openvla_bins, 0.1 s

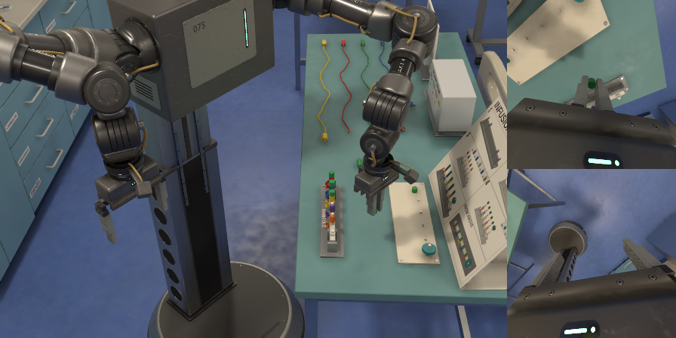R -222 98 1188, 6 78 62, -70 47 -53, 110. L 297 95 1517, 6 79 61, -75 44 -49, 14. Camera 1138, -6 -79 -62

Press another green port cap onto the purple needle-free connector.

128 128 128 128 128 128 255 111 123 137 128 128 128 0
